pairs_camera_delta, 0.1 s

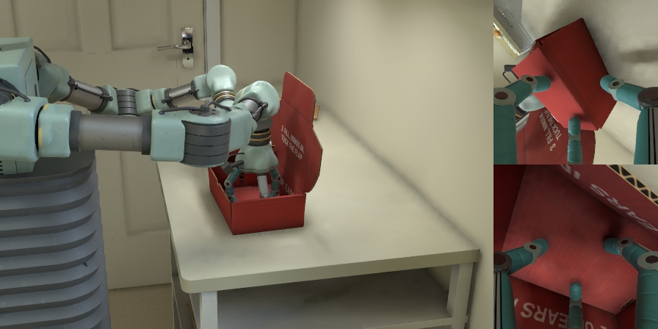R 22 89 1477, 0 93 38, -25 -36 90, 77, tips 0 -47 147, 41 23 147, -40 23 147. L -20 -28 1601, 21 79 -57, -13 60 79, 71, tips 0 43 147, 37 -22 146, -37 -24 147. Base. Camera 641, 0 -93 -37

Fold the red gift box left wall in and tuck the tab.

R: position x=+0 y=+14 z=+5 rotation rx=-0.7 ry=+0.1 rz=+0.0 grip=+8 thumb thumb_x=+0 thumb_y=-1 thumb_z=+0 index index_x=-1 index_y=+4 index_z=+1 middle middle_x=-6 middle_y=+6 middle_z=+0 | L: position x=+10 y=+5 z=-31 rotation rx=+12.5 ry=-1.2 rz=+2.9 grip=-1 thumb thumb_x=+0 thumb_y=+0 thumb_z=+0 index index_x=+0 index_y=+0 index_z=+0 middle middle_x=+0 middle_y=+1 middle_z=+0 | base forward=+0 left=+0 turn_left=+0.0
